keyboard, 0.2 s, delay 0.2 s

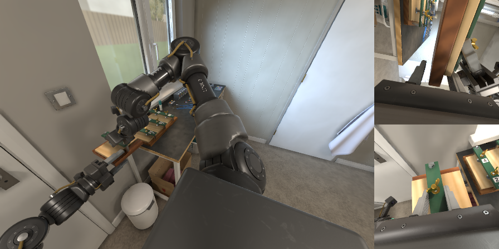R -307 371 404, -64 69 33, 46 0 89, 34. L -271 417 346, 47 1 88, 2 -100 0, 48. Camera 583, 0 58 81, 100 0 0

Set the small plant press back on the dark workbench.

R> x34 L> a9 r2 s17 i1
